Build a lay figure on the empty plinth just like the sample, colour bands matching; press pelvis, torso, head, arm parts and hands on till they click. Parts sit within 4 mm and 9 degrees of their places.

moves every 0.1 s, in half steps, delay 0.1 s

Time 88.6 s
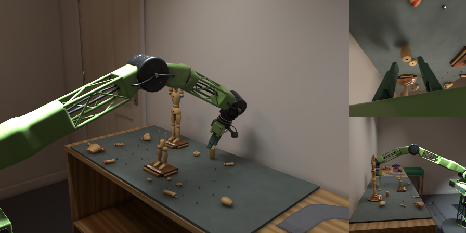C516 R544649621466591522445500417039e477548547

R500536500
R500518500500500500464
R500506500
hold
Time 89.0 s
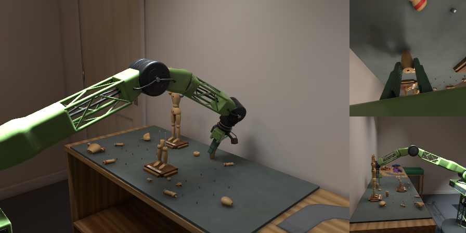C516 R544654621466591522445500416027e477551548

hold
R500502500
R500496500
R497486499
R488468493
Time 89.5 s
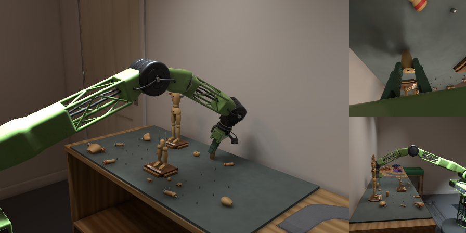C516 R544653621466591522445500417027e477550548

R475454485
R456438472499500503500
R440430461
R426426451498500504500
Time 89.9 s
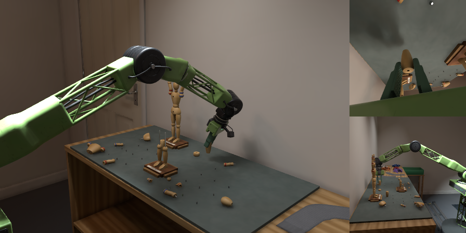C516 R536641615465591522445499417027e471533544

R416426448
R412428446
R411426444498498501500
R410428443
